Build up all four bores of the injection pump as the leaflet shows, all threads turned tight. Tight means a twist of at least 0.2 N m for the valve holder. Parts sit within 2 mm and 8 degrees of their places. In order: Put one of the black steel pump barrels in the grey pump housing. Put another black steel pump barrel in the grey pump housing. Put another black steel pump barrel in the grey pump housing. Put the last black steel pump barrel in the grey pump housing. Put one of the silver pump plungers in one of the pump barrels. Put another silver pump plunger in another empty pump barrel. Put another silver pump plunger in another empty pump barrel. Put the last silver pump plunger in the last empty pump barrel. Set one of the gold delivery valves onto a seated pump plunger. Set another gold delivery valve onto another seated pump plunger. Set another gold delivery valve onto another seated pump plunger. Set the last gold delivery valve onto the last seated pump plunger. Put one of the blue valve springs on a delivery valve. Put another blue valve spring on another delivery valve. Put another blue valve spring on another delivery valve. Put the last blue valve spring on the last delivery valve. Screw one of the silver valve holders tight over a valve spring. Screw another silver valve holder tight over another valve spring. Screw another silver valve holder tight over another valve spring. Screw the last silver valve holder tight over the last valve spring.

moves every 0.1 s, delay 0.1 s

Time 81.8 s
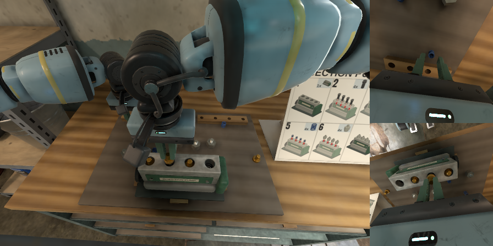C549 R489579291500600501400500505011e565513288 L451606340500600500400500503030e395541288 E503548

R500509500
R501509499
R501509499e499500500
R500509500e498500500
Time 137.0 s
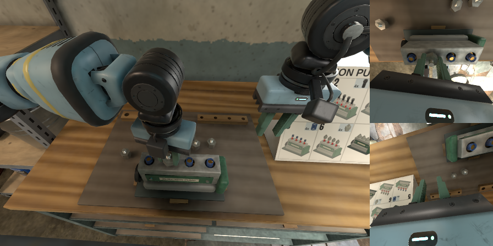C549 R545568300501600500400501503028e615515267 L488584290499600500593501464026e411537295 E503548

L500500500501556500500
L500500500501555500500
L500500500501549500500
L500500500501541500511e499501500
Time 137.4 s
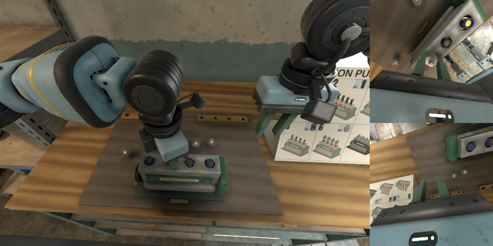C549 R546568300501600500400501504028e615515267 L488585291499600500538501407026e412539295 E503548

L500500500500524500500
L500500500500509500500
hold
hold
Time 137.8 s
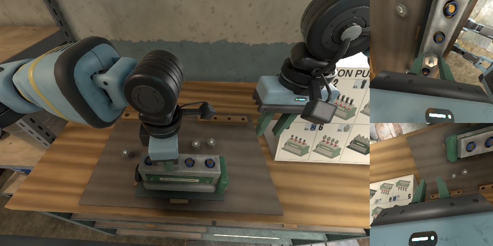C549 R546568300501600500400501504028e615515267 L488585291499600500508500400037e412540295 E503548

hold
L500500500500476500500
L500500500500453500500
L500500500500445500500e499495500
L500500500500445500500
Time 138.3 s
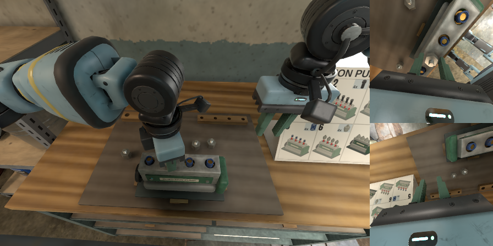C549 R546568300501600500400501504028e615515267 L488585291499600500541501409037e412540295 E503548

L500500500500444500500
L500500500500444499500e499494499
L500500500500444499500
L500500500499444500500
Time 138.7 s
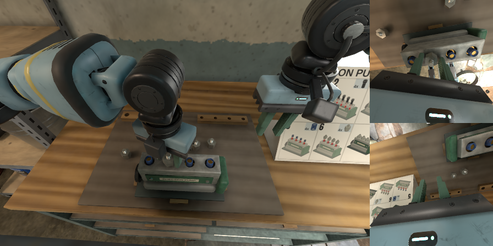C549 R546568300501600500400501504028e615515267 L488584290500600501595501469037e411537295 E503548

L500500500499445500500e500493499
L500500500500445500500
L500500500500444500500
L500501500499444500500
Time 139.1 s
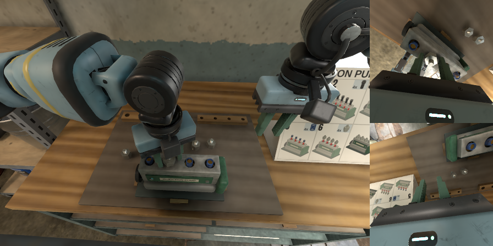C549 R546568301501600501400501504028e615515267 L488585291500600501587500550037e411535295 E503548

L500499501499444500500e499492499
L500500500500444500500
L500500500500444500500
L500500500500444500500
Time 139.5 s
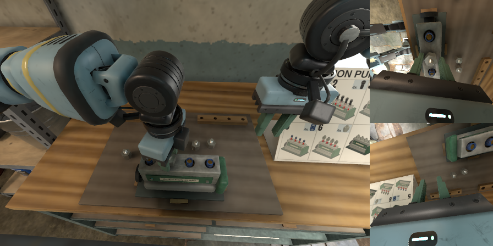C549 R546569301501600501400501503028e615515267 L488585291499600501521500598037e411533295 E503548

L500500500499445500500e499492499
L500500500499445500500
L500500500500444500500
L500499500500444500500
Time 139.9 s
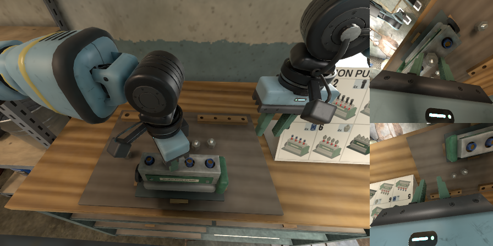C549 R546568300501600500400501503028e615515267 L488585291499600500442499581037e411530294 E503548

L500500500500444500500e499493499
L500500500500444499500
L500500500500445499500e499491498
L500500500499445500500
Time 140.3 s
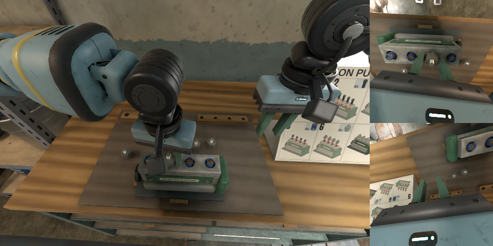C549 R546568300501600500400501503028e615515267 L488584291500600501401500511037e411527293 E503548

L500500500499447500500
L500501500500453500500e500494499
L500500500500471500500
hold
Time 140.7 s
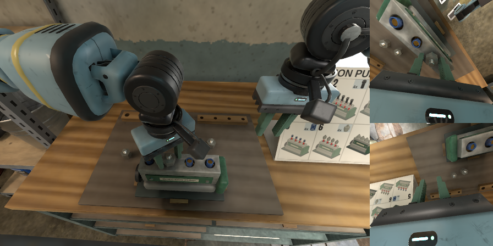C549 R546569300501600500400501504028e615515267 L488585291499600501421500438037e411525293 E503548

hold
L500500500500500500462
hold
hold
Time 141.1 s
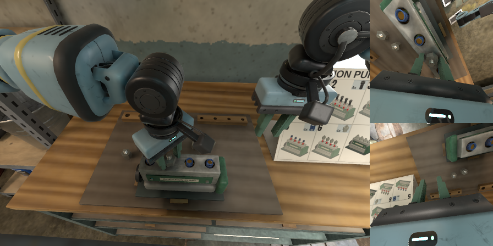C549 R546569301501600500400501503028e615515268 L488586291500600500427500431028e411525293 E503548

hold
L500499501500504500500
L500499501500523500500
L500500501501544500500
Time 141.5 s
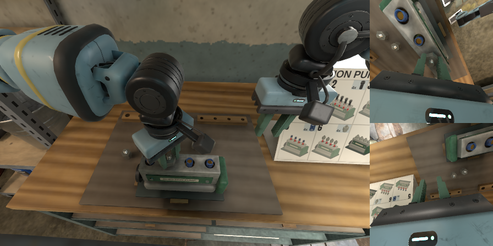C549 R546569301501600500400501503028e615515268 L488586291499600500426500433026e411525293 E503548

L500500501501554500500e499505502
L500499501501555500500
L500499501501555500500
L500499501501556499500e500507501
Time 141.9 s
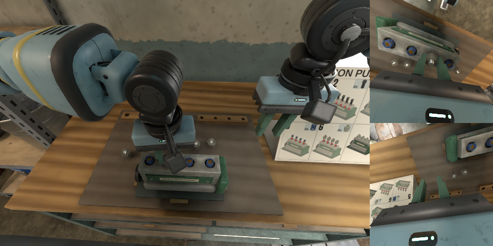C549 R546568300501600500400501503028e615515267 L488584291499600500400499499026e411527293 E503548

L500499500501556499500
L500499500501556500500e499506501
L500499500501556500500
L500499500501556500500e500503500
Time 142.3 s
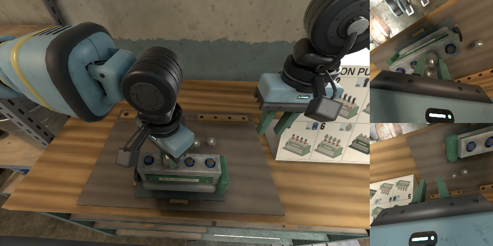C549 R546567300501600501400501504028e615514267 L488584290499600500441499580026e411530294 E503548

L500499500501556500500
R500500500 L500499500501556500500
L500499500501555500500
L500499500501556500500e500505501
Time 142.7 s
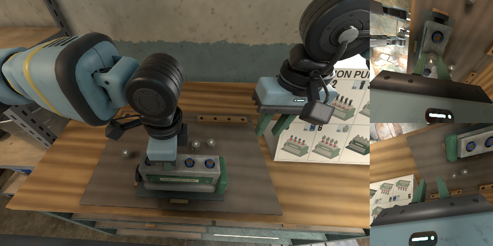C549 R546569301501600500400501503028e615515267 L488586291499600500509500600026e411534295 E503548

L500499500501556500500
L500499500501555500500e500502500
L500499500501552500500
L500499500501546500500
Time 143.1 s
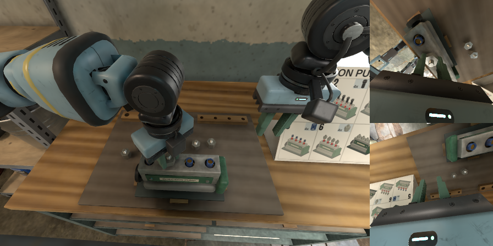C549 R546568300501600501400501504028e615515267 L488585291499600500585501552026e411536295 E503548

L500499500501538499500
L500499500501531499500
L500499500501528500500
L500499500500527500500e500498500
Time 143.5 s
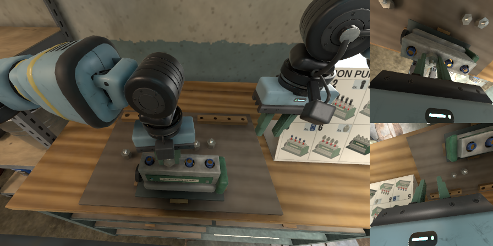C549 R546569300501600500400501504028e615515267 L488585291499600500600501506026e411538295 E503548

L500499500500524500500
L500499500500519500500
L500499500500512500500
hold
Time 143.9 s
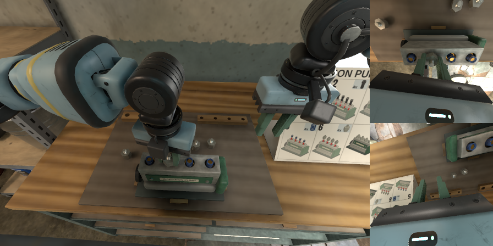C549 R546568300501600500400501503028e615515267 L488585291499600500596501472026e411537295 E503548

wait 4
L500498500
hold
hold
L500498500500502500511
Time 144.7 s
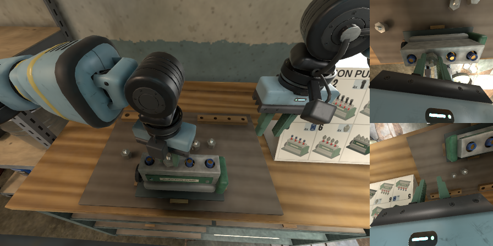C549 R546568300501600500400501503028e615515267 L488585291499600500595501469026e411538295 E503548

hold
hold
hold
hold
